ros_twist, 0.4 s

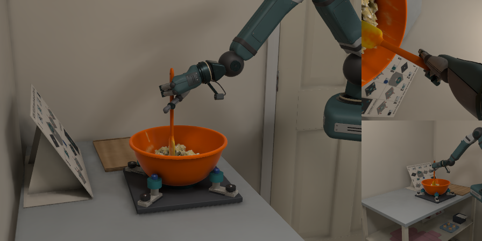R 608 381 287, 94 -2 -34, 3 100 3, 0, tips 66 95 79, 23 46 57, 5 45 53. Base. Camera 29 1611 606, 36 -89 -28, -93 -38 0

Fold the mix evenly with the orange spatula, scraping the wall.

twist: {linear: {x: 0.000, y: -0.012, z: 0.093}, angular: {x: 0.07, y: 0.05, z: -0.03}}
gripper: {position: 0.000}
thumb: {thumb_x: 0.000, thumb_y: 0.000, thumb_z: 0.000}
index: {index_x: 0.000, index_y: 0.000, index_z: 0.000}
middle: {middle_x: 0.000, middle_y: 0.000, middle_z: 0.000}
cmd_vel: {linear: {x: 0.000, y: 0.000}, angular: {z: 0.000}}
